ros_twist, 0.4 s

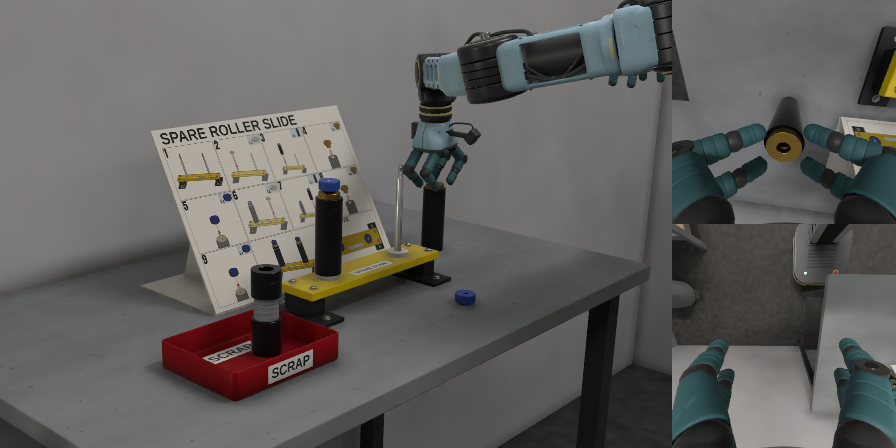R 368 -301 316, 0 0 -100, 0 100 0, 112, tips 19 -66 131, 19 66 131, -19 66 131, -19 -66 131. L 579 57 115, 1 -8 -100, -5 100 -8, 32, tips 19 25 110, 19 -23 109, -19 -24 109, -19 24 109. Base. Camera -435 1472 523, 64 -72 -27, -74 -67 2

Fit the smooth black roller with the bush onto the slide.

right_twist: {linear: {x: 0.000, y: 0.000, z: 0.000}, angular: {x: 0.00, y: 0.00, z: 0.00}}
right_gripper: {position: 0.112}
right_thumb: {thumb_x: 0.000, thumb_y: 0.000, thumb_z: 0.000}
right_index: {index_x: 0.000, index_y: 0.000, index_z: 0.000}
right_middle: {middle_x: 0.000, middle_y: 0.000, middle_z: 0.000}
right_ring: {ring_x: 0.000, ring_y: 0.000, ring_z: 0.000}
left_twist: {linear: {x: 0.000, y: 0.002, z: -0.024}, angular: {x: 0.06, y: 0.00, z: 0.00}}
left_gripper: {position: 0.035}
left_thumb: {thumb_x: 0.000, thumb_y: 0.000, thumb_z: 0.000}
left_index: {index_x: 0.000, index_y: 0.000, index_z: 0.000}
left_middle: {middle_x: 0.000, middle_y: 0.000, middle_z: 0.000}
left_ring: {ring_x: 0.000, ring_y: 0.000, ring_z: 0.000}
cmd_vel: {linear: {x: 0.000, y: 0.000}, angular: {z: 0.000}}
